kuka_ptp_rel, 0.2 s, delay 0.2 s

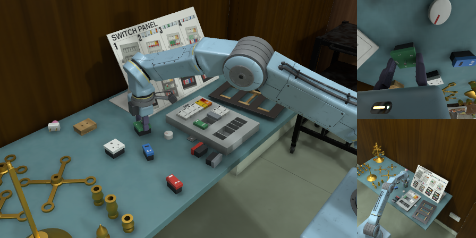R joints -21 64 -13 51 -10 79 -85, 720 196 855, -1 0 -100, -96 29 1, 43. Torso joints 485. Camera 52 750 1475, 57 -60 -57, -73 -69 0

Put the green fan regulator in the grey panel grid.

PTP_REL {A1 0.25, A2 -2.77, A3 0.22, A4 2.93, A5 -0.44, A6 -0.16, A7 -1.21}
GRIP(33.0)
